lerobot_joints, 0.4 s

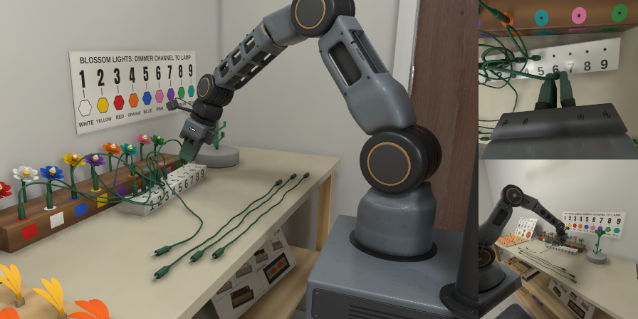R joints 19 28 98 19 33 -38, 583 -148 97, 42 4 -91, 8 -100 0, 10. Torso joints 391. Base. Camera 51 790 366, 37 -89 -25, -92 -38 0
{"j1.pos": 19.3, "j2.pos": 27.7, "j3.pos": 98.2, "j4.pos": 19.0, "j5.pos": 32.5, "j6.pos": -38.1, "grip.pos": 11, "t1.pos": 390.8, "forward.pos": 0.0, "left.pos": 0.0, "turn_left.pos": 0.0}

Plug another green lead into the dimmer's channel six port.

{"j1.pos": 17.2, "j2.pos": 31.5, "j3.pos": 95.4, "j4.pos": 19.5, "j5.pos": 27.9, "j6.pos": -34.3, "grip.pos": 0, "t1.pos": 390.8, "forward.pos": 0.0, "left.pos": 0.0, "turn_left.pos": 0.0}
